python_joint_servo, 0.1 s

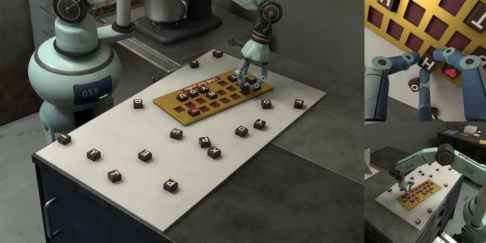R joints -45 52 64 -16 73 -43, 464 382 979, 2 -29 -96, -7 95 -29, 26, tips 0 -18 145, 21 10 146, -19 10 146. Torso joints 322. Base. Camera 1744 -713 1962, -69 46 -56, 54 84 3
arm.servo_j([-0.780, 0.914, 1.111, -0.283, 1.278, -0.749])
arm.gripper.move(0.026)
arm.move_thumb(0.000, -0.018, 0.145)
arm.move_index(0.021, 0.010, 0.146)
arm.move_middle(-0.019, 0.010, 0.146)
torso.move(0.322)
base.move(0.000, 0.000, 0.000)

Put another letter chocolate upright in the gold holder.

arm.servo_j([-0.787, 0.915, 1.119, -0.293, 1.268, -0.744])
arm.gripper.move(0.011)
arm.move_index(0.016, 0.009, 0.145)
arm.move_middle(-0.014, 0.009, 0.144)
